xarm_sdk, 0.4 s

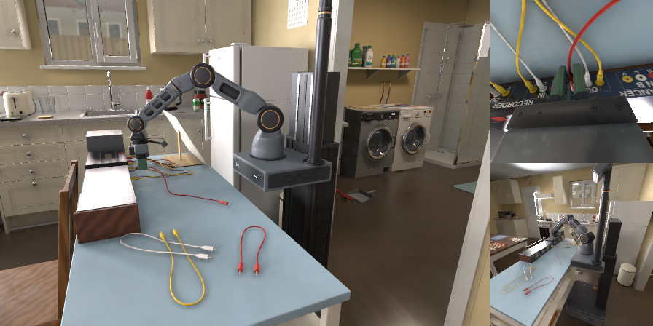R 557 -220 79, -1 0 -100, 3 100 0, 11. Base. Camera 704 1126 472, -41 -87 -28, -90 43 1
arm.set_servo_cartesian([556.6, -220.3, 79.3, -179.9, -0.7, 178.5])
arm.set_gripper_position(96)
base.move(0.0, 0.0, 0.0)

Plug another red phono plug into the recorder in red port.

arm.set_servo_cartesian([558.6, -273.7, 61.9, -179.7, -0.7, 178.1])
arm.set_gripper_position(4)
